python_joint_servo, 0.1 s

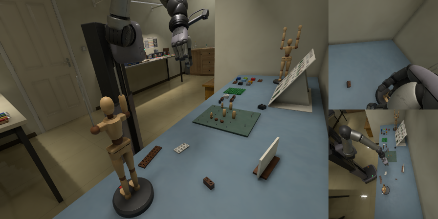R joints 159 6 -27 119 121 31 -54, 407 -410 1069, 20 0 -98, -15 -99 -3, 14, tips 13 20 104, 13 58 105, 6 37 62, -9 34 55. Torso joints 828. Base. Camera 432 -922 1143, -22 89 -40, 98 19 -12
arm.servo_j([2.770, 0.113, -0.463, 2.070, 2.110, 0.544, -0.942])
arm.gripper.move(0.014)
arm.move_thumb(0.013, 0.020, 0.104)
arm.move_index(0.013, 0.058, 0.105)
arm.move_middle(0.006, 0.037, 0.062)
arm.move_ring(-0.009, 0.034, 0.055)
torso.move(0.828)
base.move(0.000, 0.000, 0.000)

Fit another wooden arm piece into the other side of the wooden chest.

arm.servo_j([2.760, 0.133, -0.352, 2.041, 2.011, 0.464, -1.050])
